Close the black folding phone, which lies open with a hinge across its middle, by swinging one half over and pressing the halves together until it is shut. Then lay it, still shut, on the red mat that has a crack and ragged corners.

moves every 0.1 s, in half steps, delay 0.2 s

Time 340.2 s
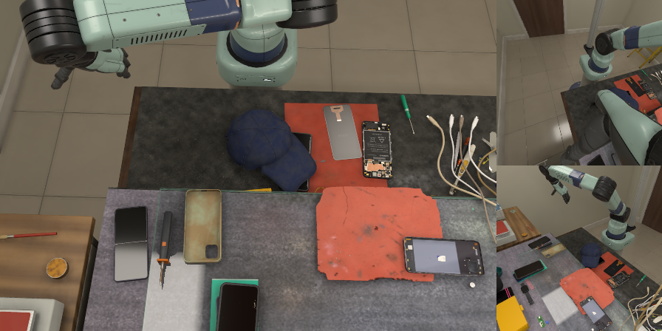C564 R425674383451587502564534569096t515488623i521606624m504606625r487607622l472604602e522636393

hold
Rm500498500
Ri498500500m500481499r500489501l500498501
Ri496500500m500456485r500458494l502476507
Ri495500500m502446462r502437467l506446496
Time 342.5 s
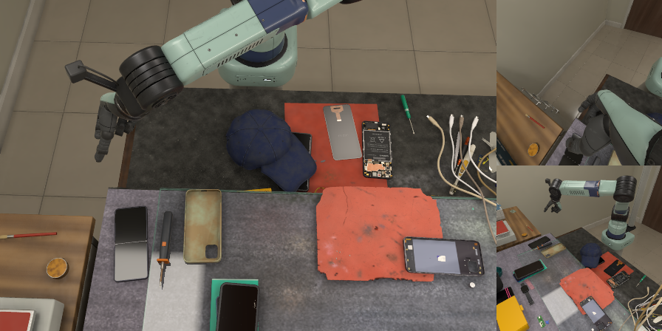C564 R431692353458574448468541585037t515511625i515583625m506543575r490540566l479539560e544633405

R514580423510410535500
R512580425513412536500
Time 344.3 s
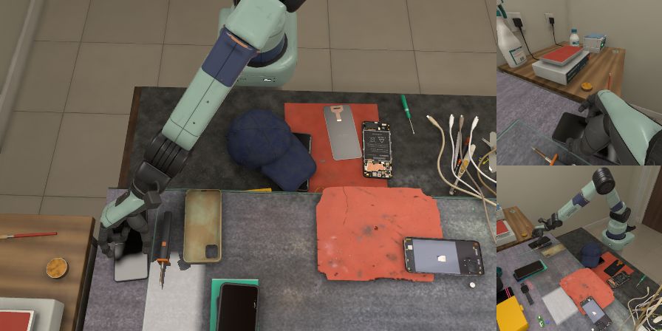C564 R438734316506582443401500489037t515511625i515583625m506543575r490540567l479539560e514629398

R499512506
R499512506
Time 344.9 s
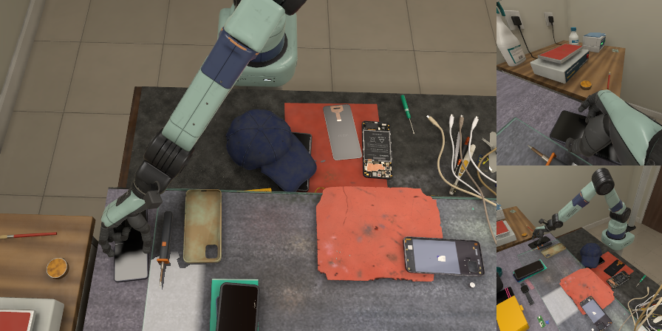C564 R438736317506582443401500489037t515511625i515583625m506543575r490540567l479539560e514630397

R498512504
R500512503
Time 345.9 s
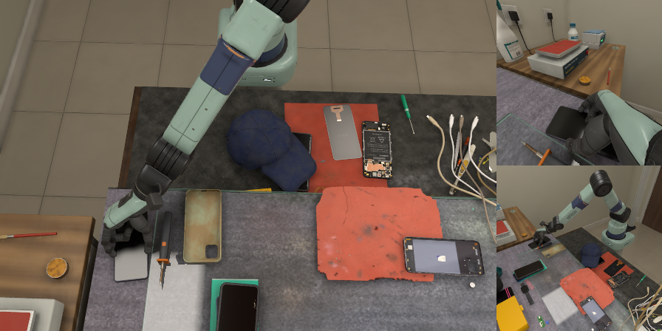C564 R438741318506582443401500489037t515511625i515583625m506543575r490540567l479539560e513632395

hold
Rt499501500
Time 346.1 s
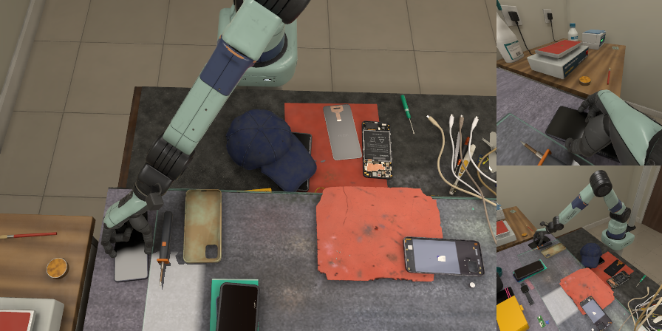C564 R438741318506582442401500489038t516510625i516582625m506543575r490540567l479539560e513632395

hold
Rt499501500
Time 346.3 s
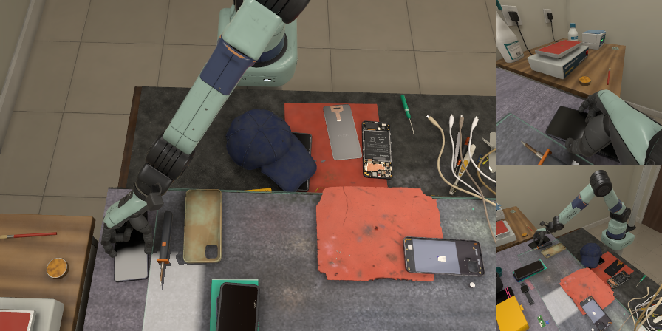C564 R438741318506582443401500489038t516510624i515583625m506543575r490540567l479539560e513632395

hold
Rt499508500i500491500
R500502503494500499500t500512500i500488500
R500504503489500499500i500495500
R501506502485500497500t500505499i501494499m500500499r500500499
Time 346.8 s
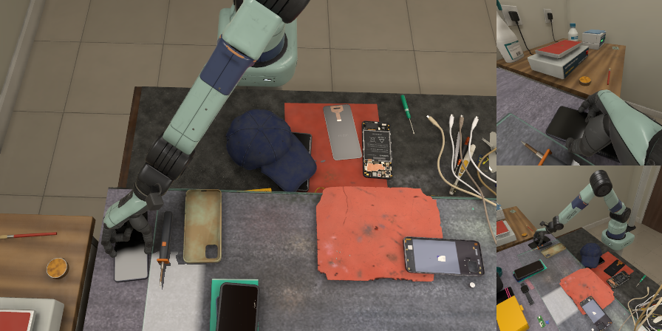C564 R438741318506582443401500489035t515512625i515582625m506543575r490540567l479539560e513632395

R501506502483500498500t501515498i502484498m500500497r500500497l500500498
R501504502483500498500t501525495i502475495
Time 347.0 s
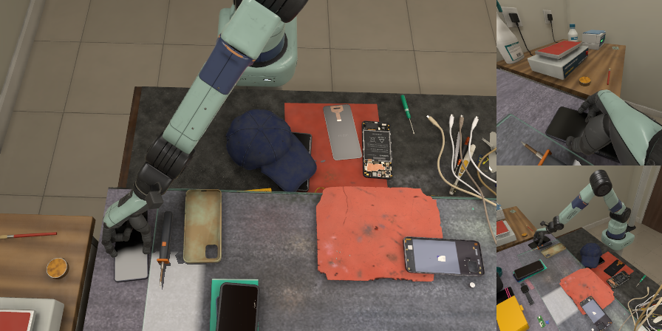C564 R438741318506580441401500489033t515514625i515581626m506543575r490540567l479539560e512632395

R502504503483500498500t501527494i502473494m500500497r500500497l501500497
R501504502483500498500m500500497r500500497
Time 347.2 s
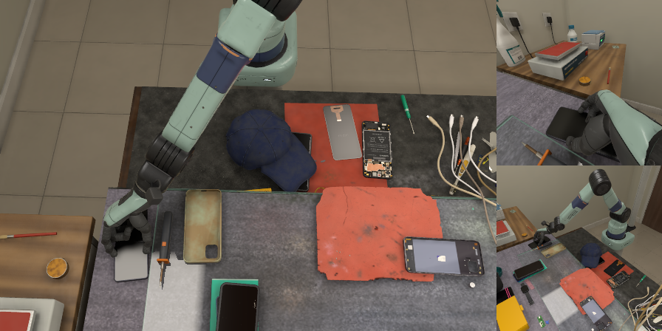C564 R437741318507578437401500489034t516513625i515581625m506543573r490540565l479539559e510631395

R501504504480500498500m500500497r500500497l501501497
R501502504478500497500m500500497r500500497
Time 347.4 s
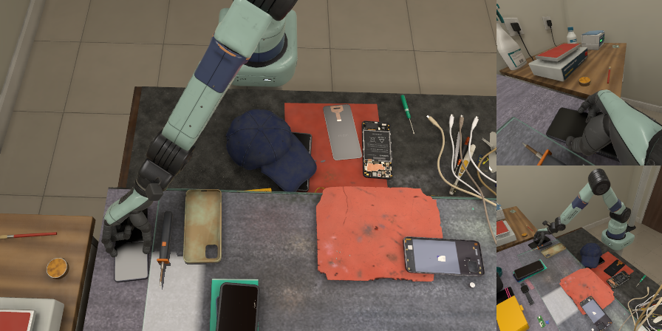C564 R438741318507575434401500489034t515514625i515581625m506544572r490540563l479539558e509631395

R501500504472500496500m500500497r500500497l500500498
R502496506469500496500m500500497r500500497l500500498
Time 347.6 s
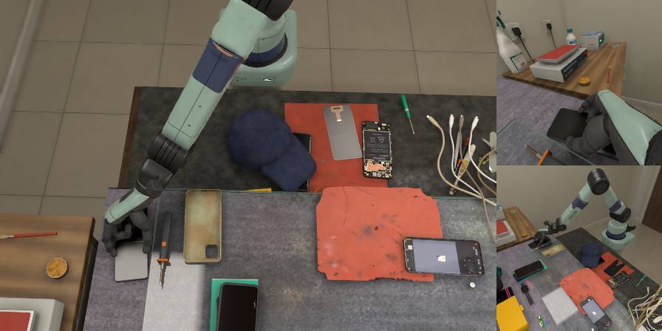C564 R438741318508571430401500489034t515514625i515581625m506544569r490540562l479539556e507631395

R501492507466500496500
R502492509466500496500m500500497r499501498l500501498
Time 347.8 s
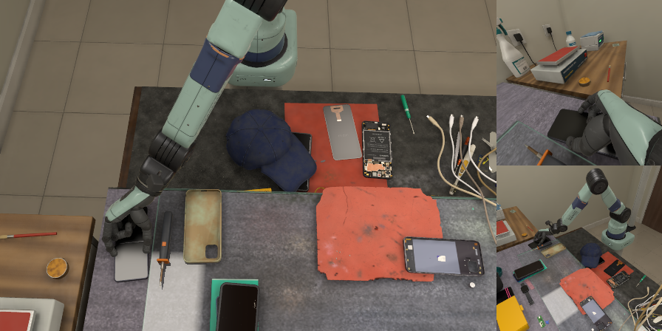C564 R438741318508567426401500489034t515513625i515581625m506544567r491540560l479540554e504631395

R500492510466500496500
R500492510466500496500
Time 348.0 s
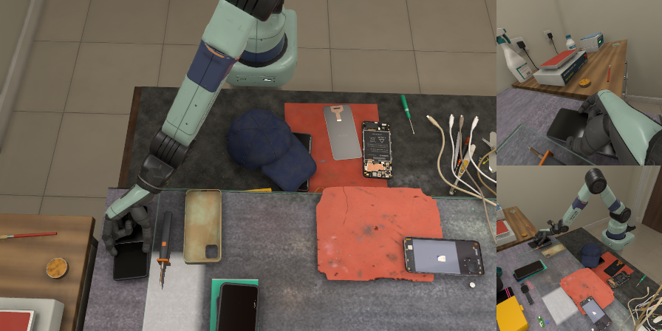C564 R438740319509560421401500489034t515513625i514580625m506544566r491540558l479540553e502631395

R499494511466500496500m500501499r500502499l499501499
hold
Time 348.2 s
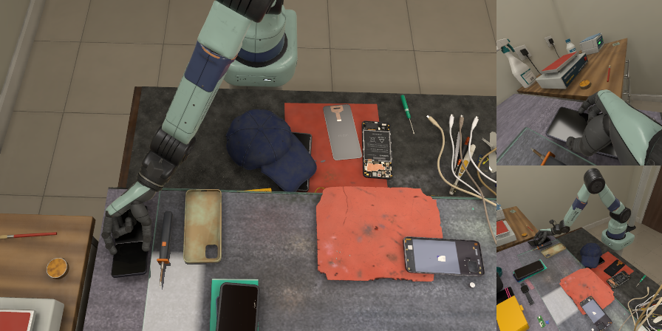C564 R438739319509553416401500489034t515513625i514580625m506544564r490541557l479541552e499632395

hold
hold
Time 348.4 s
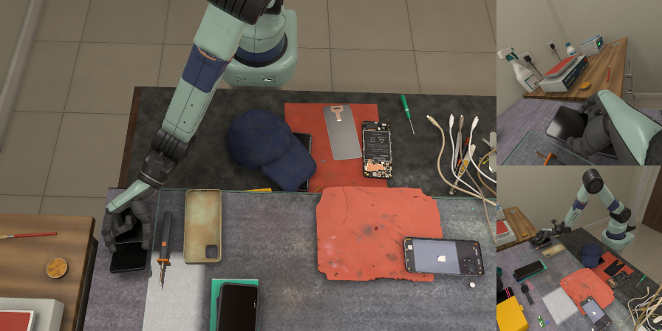C564 R437738320510546412401500489034t514513625i514580625m506544563r490541556l479541551e497633394

hold
R501504502
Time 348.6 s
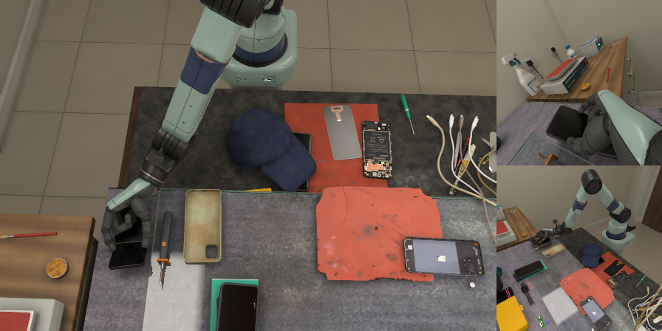C564 R437737320510542410401500489034t514513625i513580625m506545563r490542556l479542550e496634394

Ri504474495r499501500
R500500500502500499500t502522497i503479497m500500501r499500501l500500501
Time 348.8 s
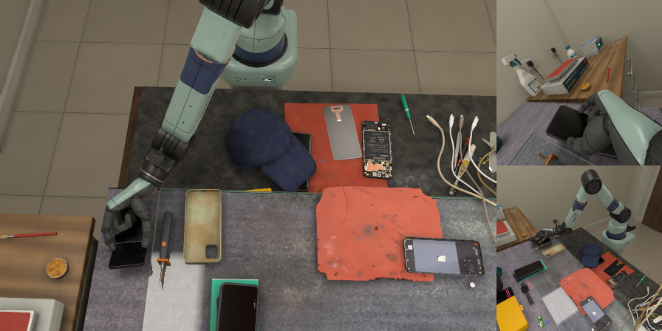C564 R437737320510542410401500489034t514513625i513580625m506545563r490542556l479542550e496634394

R500496497510500500500t501506500i502495500m500499506r500499504l500499503
R501490492524500502500t501490500i501510500m500501508r500498508l500498507
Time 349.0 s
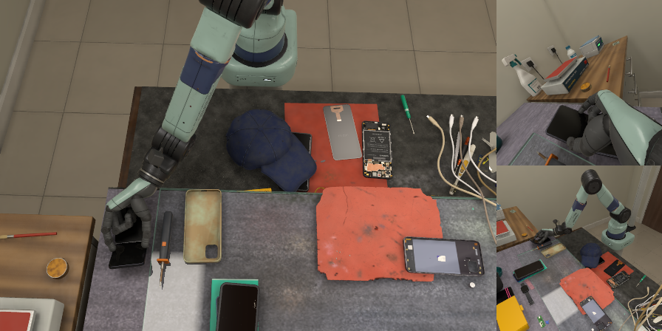C564 R437737320510542410401500489034t514513625i514580625m506545563r490542556l479542550e496634394

R501484484535500503500t501486500i501513500m500500509l500498505
R503478478545500506500t501485500i501514500
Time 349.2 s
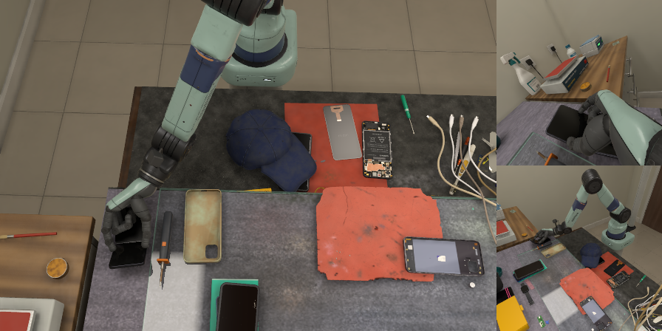C564 R438737320510545411401500489034t514513625i514581625m506544567r490541559l479541552e496633394

R503476475549500505500t500493500i500506500m500499503r500500502l500500502
R504476476552500505500t500499500i500501500r500500502l500500502
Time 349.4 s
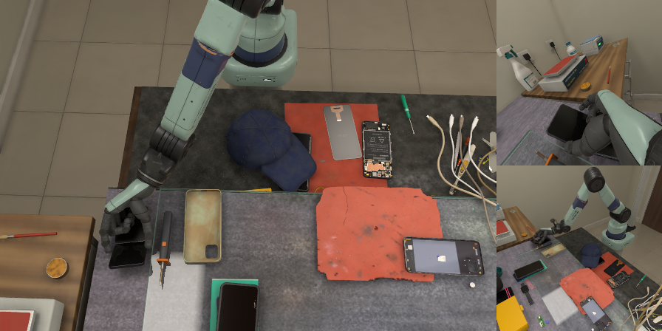C564 R438736319510554416401500489050t515503625i515591626m506544573r490540564l479539556e498631396

R503476475554500504500
R504480476552500505500l500500502
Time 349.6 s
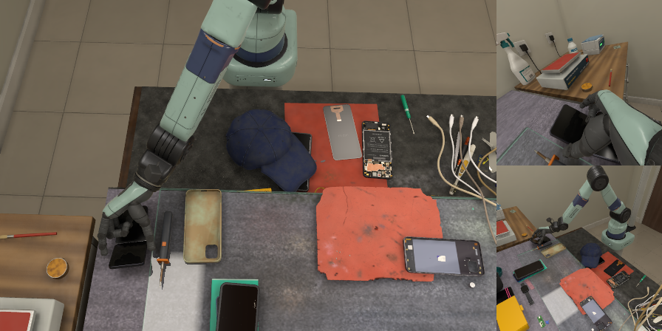C564 R438735317509565424401500489056t515499625i515595626m506544574r490540565l479539557e502628399

R504484476549500505500
R505496481536500505500
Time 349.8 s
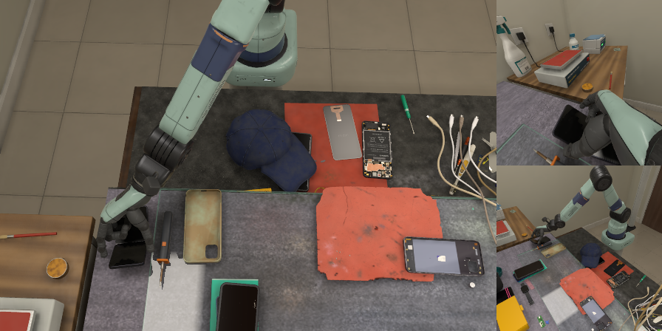C564 R438734316508575434401500489054t515500625i515594626m506544574r490540566l479539558e507627400

R504506482
R502514486
